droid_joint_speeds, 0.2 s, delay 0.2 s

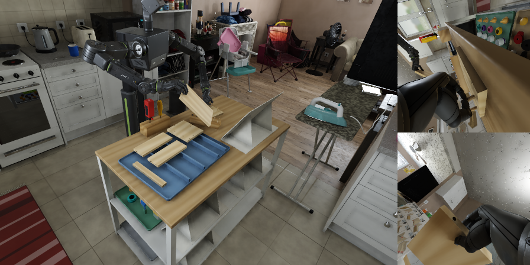R joints 15 104 -40 115 90 30 2, 519 -380 1143, 77 28 -57, 54 19 82, 9, tips 12 25 104, 18 47 105, 3 46 104, -10 45 101, -23 45 91. L joints 51 52 -100 94 55 19 -68, 505 131 836, 87 -25 -43, 25 97 -7, 0, tips 14 -29 91, 16 -45 92, 6 -37 57, -8 -34 51, -18 -34 46. Torso joints 781. Base. Camera 977 -1356 1646, -29 77 -57, 92 40 7

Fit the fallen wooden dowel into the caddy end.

[0.00, 0.00, 0.00, 0.00, 0.00, 0.00, 0.00, 1.00, 0.000, 0.000, 0.000, 0.000, 0.000, 0.000, 0.001, -0.005, -0.004, 0.000, 0.000, 0.000, 0.000, 0.000, 0.000, -0.01, -0.01, 0.01, -0.01, 0.00, 0.00, 0.00, 1.00, 0.000, 0.000, 0.000, 0.000, 0.000, 0.000, 0.000, 0.000, 0.000, 0.000, 0.000, 0.000, 0.000, 0.000, 0.000, 0.000, 0.000, 0.000, 0.00]
